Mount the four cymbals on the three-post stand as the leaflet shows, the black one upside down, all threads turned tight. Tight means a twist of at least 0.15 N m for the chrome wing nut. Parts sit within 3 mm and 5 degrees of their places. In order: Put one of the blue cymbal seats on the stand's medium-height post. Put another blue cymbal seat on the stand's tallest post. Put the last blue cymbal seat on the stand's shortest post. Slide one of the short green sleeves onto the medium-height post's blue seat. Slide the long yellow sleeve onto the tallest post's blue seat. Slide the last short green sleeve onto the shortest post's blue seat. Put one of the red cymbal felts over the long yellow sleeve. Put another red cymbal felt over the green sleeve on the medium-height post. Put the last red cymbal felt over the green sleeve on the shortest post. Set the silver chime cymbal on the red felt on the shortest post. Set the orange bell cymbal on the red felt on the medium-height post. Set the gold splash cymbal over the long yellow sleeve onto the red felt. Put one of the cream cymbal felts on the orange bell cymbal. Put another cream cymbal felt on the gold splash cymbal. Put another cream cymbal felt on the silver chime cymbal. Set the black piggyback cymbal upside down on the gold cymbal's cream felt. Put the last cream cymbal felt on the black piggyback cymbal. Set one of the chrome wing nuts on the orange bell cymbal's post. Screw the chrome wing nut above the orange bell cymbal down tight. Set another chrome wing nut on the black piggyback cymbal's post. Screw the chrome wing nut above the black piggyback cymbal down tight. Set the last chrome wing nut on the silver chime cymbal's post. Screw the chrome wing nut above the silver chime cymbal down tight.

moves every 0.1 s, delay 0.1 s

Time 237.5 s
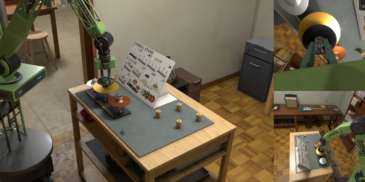C530 R455724663500600500597500525027e388567680

R499500500500500500483
hold
R500500500
hold
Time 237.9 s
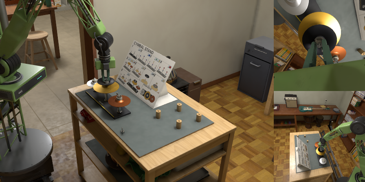C530 R455724663500600500597500525017e388567680

hold
hold
R500499500500502500500
R500499500500516500500
R501500500500532500500
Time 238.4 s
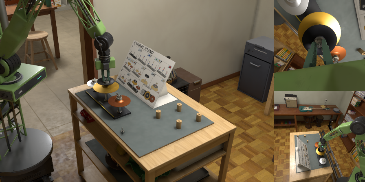C530 R455724663500600500598500521016e388567680

R501500500500538500500
R501500500500539500500
R501500500500539500500
R501500500500540500500
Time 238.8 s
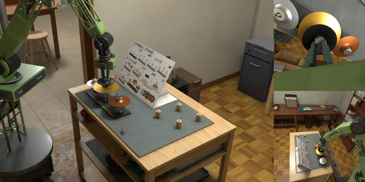C530 R455724663500600500593500464016e388567680

R501500500500540500500
R501500500500539500500
R501500500500539500500
R501500500500540499500
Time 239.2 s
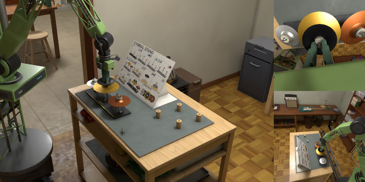C530 R455724663499600500556500417016e388568680

R501500500500540499500
R501500500500539500500
R501500500500539500500
R501500500500539500500
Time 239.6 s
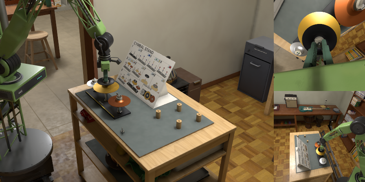C530 R455724663499600500499500400016e388568680

R501500500500539499500
R501500500500540499500
R501500500500540500500
R501500500500539500500
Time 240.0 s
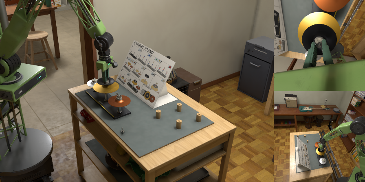C530 R455724663500600500443500418016e388568680

R501500500500539500500
R501500500500538500500
R501500500500529500500
R501499500500519499500
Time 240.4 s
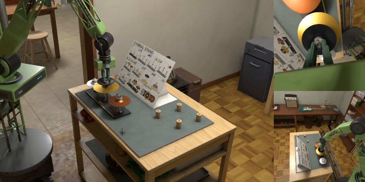C530 R455724663499600500410499457016e388568680

R501499500500514499500
R501500500500513500500
R501500500500514500500
R501500500500514500500
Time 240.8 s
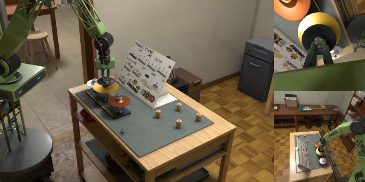C530 R455724663500600500402500483017e388568680

R501500500500513500500
R501500500500513500500
R501500500500514500500
R501500500500514500500
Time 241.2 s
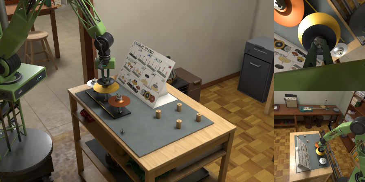C530 R455724663499600500400499503017e388568680

R501500500500514499500
R501500500500514499500
R501500500500513500500
R501500500500513500500
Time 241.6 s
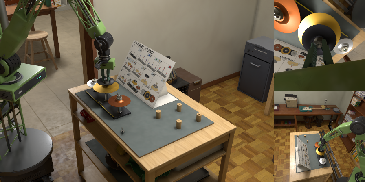C530 R455724663500600500403500523017e388568680

R501500500500517500500
R501500500500527500500
R501500500500536500500
R501500500500532500500
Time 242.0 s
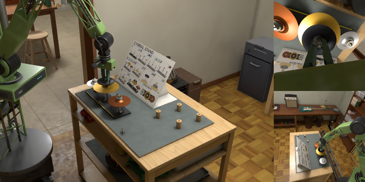C530 R455724663500600500416500554017e388568680

R501500500500521500500
R501500500500516500500
R500500500500495500500
hold
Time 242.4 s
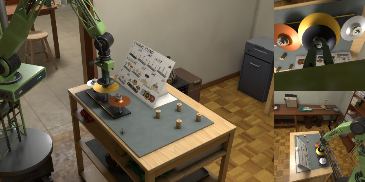C530 R455724663499600500434499575017e388568680

hold
hold
hold
R500500500500507500500
R500500500500512500500
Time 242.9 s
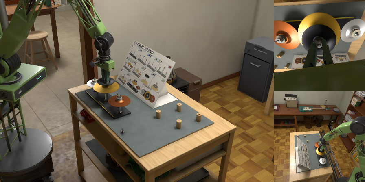C530 R455724663500600500428499570017e388568680

R500500500500509500500
R500500500500504500500
hold
hold
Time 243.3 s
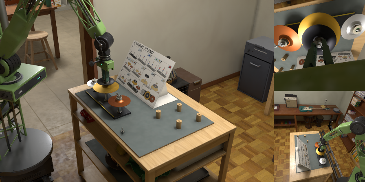C530 R455724663500600500436500577017e388568680

R500500500500501500511
hold
hold
hold
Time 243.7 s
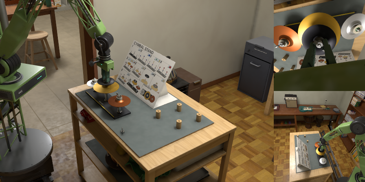C530 R455724663500600500436500577028e388568680

hold
hold
R500490500
R501480498500499500500
R504473488500495500500
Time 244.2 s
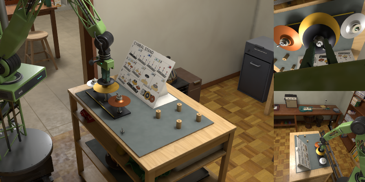C530 R455719663500600500436500577028e385566680

R509475475500490500500
R514490460500485500500
R517508451500480500500
R520520446500478500500
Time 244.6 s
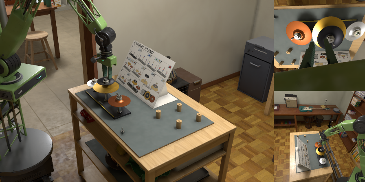C530 R461715647500600500420499561028e386568672

R519521447500479500500
R518524448500479500500
R518529450499480500500
R517533452499481499500
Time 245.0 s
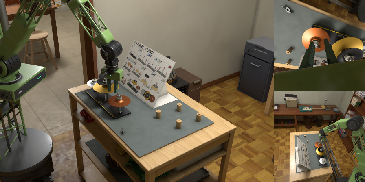C530 R469726623499600501405499532028e397579657

R517535454500481499500
R516536454500482499500
R516536456499482499500
R515534458499483500500
